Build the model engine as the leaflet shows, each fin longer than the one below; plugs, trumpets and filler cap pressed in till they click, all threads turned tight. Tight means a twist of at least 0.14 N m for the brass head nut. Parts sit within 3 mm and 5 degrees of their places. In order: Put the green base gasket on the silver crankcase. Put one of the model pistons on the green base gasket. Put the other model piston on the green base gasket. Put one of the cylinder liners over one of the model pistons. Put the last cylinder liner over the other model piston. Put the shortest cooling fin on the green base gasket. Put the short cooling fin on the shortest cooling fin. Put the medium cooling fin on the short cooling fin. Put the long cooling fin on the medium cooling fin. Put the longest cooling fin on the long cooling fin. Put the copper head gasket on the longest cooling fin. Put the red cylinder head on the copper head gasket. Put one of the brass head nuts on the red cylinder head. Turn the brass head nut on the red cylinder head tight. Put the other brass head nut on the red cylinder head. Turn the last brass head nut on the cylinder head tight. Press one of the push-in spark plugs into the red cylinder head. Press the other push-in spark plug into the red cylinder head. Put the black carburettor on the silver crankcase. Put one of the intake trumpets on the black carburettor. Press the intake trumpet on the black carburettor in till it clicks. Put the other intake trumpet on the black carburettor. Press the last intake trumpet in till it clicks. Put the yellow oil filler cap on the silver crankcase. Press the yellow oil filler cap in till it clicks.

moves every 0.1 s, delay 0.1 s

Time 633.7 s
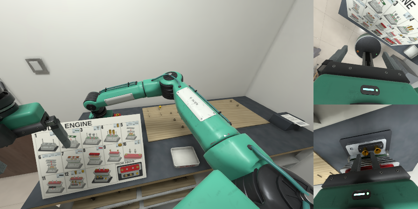C534 R426618366498598521401501487029e519543356 L429562285500600500584500554110e360523227 E468533

R501502497
R502505495
R502506495e499503500
R502505497e498500499
R501503498e498501499
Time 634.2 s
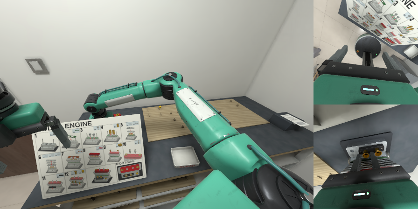C534 R427620364498598521401501487029e519544356 L429562285500600500584500554110e360523227 E468533

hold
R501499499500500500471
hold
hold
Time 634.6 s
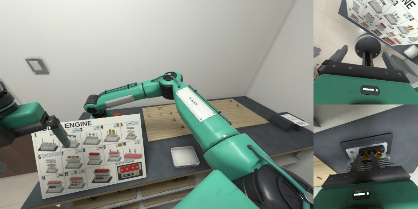C534 R427620364498598521401501487021e519543355 L429561285500600500584500554110e360523227 E468533

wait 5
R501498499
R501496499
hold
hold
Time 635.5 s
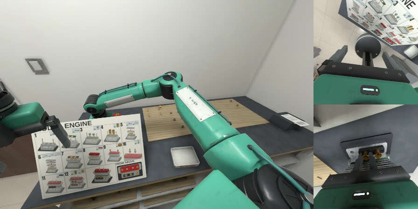C534 R427620364498598521401501487019e519543355 L429561285500600500584500554110e360523227 E468533

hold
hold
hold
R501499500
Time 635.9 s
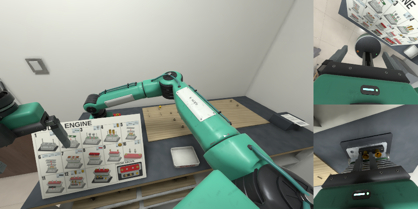C534 R427620364499598521401501487019e519543355 L429561285500600500584500554110e360523227 E468533

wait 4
R501496500
R501494499
R501493499
R501494500
